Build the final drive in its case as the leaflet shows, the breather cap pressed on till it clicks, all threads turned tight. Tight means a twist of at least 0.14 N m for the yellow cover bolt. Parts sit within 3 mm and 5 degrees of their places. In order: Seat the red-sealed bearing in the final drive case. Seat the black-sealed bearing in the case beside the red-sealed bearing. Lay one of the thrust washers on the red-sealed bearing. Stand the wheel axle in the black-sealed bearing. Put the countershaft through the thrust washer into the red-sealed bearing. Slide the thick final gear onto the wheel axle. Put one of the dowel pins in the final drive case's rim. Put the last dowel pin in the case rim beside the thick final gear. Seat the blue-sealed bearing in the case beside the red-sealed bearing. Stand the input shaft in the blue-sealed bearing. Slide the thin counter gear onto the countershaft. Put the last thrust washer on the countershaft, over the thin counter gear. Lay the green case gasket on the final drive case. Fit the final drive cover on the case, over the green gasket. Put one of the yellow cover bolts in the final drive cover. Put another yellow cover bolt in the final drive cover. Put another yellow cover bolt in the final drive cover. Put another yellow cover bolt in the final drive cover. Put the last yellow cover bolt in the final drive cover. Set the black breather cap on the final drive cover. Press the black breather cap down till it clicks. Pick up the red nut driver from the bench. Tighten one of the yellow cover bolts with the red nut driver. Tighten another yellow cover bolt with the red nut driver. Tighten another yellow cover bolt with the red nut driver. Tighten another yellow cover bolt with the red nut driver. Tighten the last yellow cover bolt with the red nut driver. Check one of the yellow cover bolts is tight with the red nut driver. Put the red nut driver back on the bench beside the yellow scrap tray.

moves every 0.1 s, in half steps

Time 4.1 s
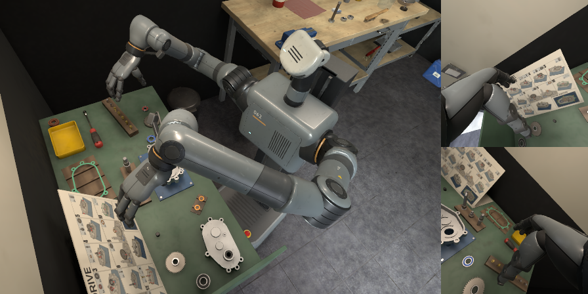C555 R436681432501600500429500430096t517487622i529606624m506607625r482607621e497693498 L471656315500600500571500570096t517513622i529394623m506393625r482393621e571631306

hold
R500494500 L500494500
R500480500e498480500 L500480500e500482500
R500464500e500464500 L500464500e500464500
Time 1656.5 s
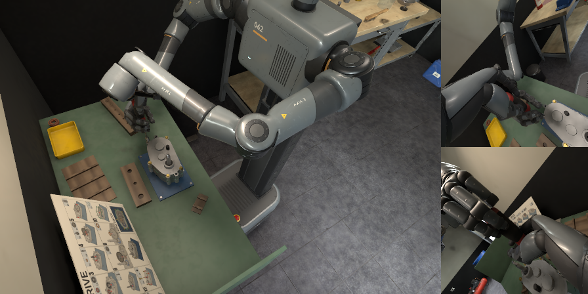C555 R458683396576500435435500424005t517536623i524556624m506557624r486558621e483647509 L454667400499600502506502400022t518473624i525437625m506432625r487460563e533622341

Ri500500501 L498506500496498498500t500501500i500498500m500498500
Lt500502500i500497500m500497500
Ri500499499 Lt500503500i500497500m500497500
L500502500500478500500t500508500i501489500m500492499r500500501
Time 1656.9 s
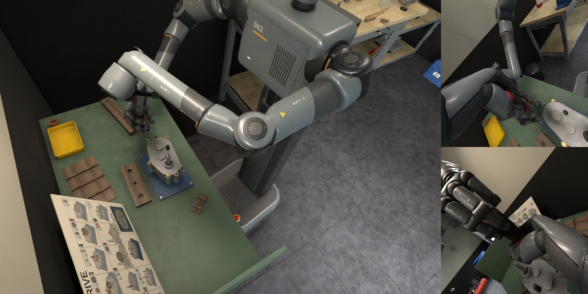C555 R458683396576500435435500424005t517536623i524557625m506557624r486558621e483647509 L453668400500600500506500400027t518474624i525433625m506429625r487460563e533621341

L500502500500434500500t499509499i501487499m500492499r500500502
L502500498500406500500i501491499m500496499r500500503
Ri500501500 L506500500500400500500i500497500e545528457
L504500502502400502500e537560487
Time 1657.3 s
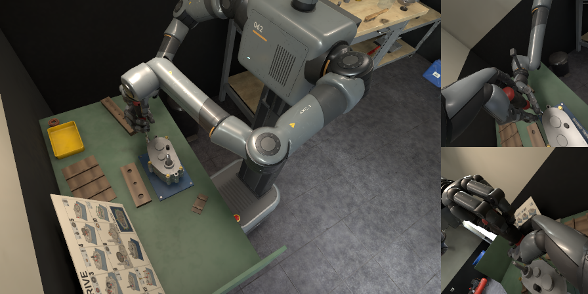C555 R458683396576500435435500424005t517536623i524557624m506557624r486558621e483647509 L454669399501600499562499421044t517483623i526422624m506423624r487460566e541625332

L500500504502398502500i500501500e526564506
L498498504500396500500t500499500i500503500m500502500
L498498506498394500500t500496500i500501500m500501500
L498498504498402502500t500492500i500503500m500503500r500500498
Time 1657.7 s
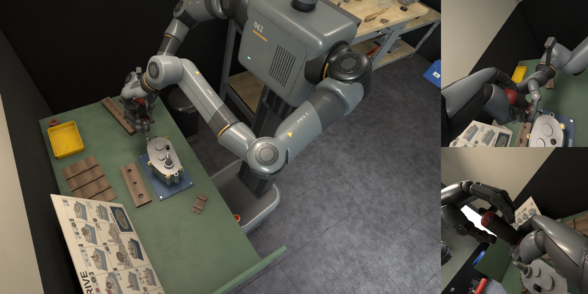C555 R458683396576500435435500424005t517536623i524558624m506557624r486558621e483647509 L453668400502600501599499488041t517482623i526424624m506424624r487460566e543635336

L500500502498440504500t500499500i500501500m500501500r500501500
L502500500r500500501
L502500498500496500500
hold
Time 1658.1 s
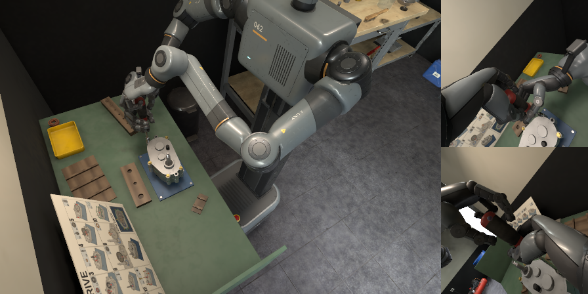C555 R458683396576500435435500424005t517536623i524558624m506557624r486558621e483647509 L453668400500600501599500514039t517480623i526425624m506425624r487460567e541638340

hold
hold
hold
L500498500500476500500
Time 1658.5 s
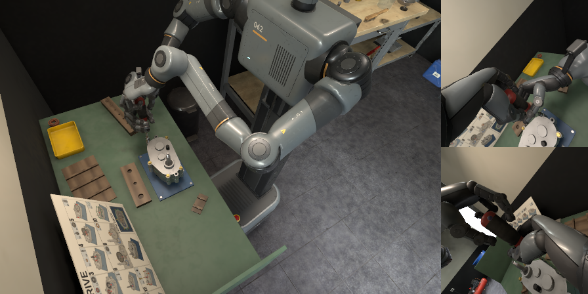C555 R458683396576500435435500424005t517536623i524558624m506557624r486558621e483647509 L453668400500600501599500514039t517481623i526425624m506425624r487460567e541638340

L500498500500454500500t500498500i500502500m500502500
L500500500500466500500t500496500i500504500m500505500
L500500502498490500500i500504500
L500500500498502500500t500497500i500504500m500505500
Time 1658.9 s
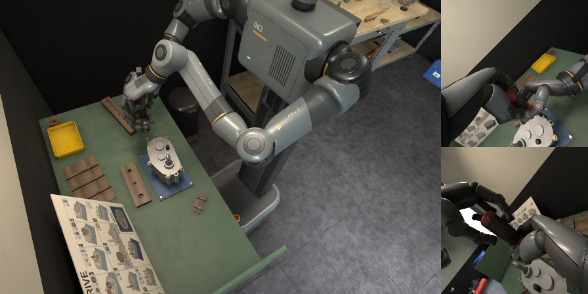C555 R458683396576500435435500424005t517536623i524558624m506557624r486558621e483647509 L453668400500600501593500535033t517478623i526429624m506429624r487460567e539639344

L500500498500504500500t500497500i500504500
L502500498500504500500t500497500
L502500500500510500500t500497500
L500500500500544500500t500497500i500502500m500502500r500500499
